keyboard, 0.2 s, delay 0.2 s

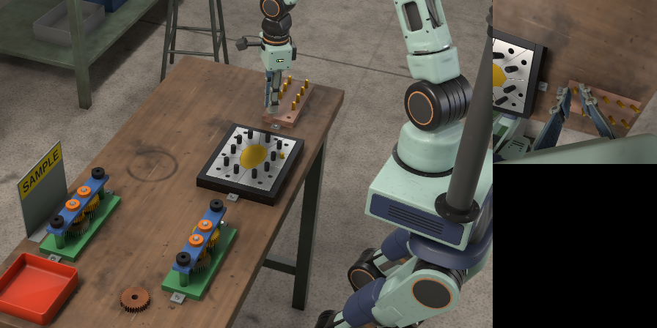R 100 1076 1629, 0 100 0, -23 0 97, 21. Base. Camera 1126, 2 62 79, 100 -3 0

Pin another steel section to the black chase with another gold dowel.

> x21
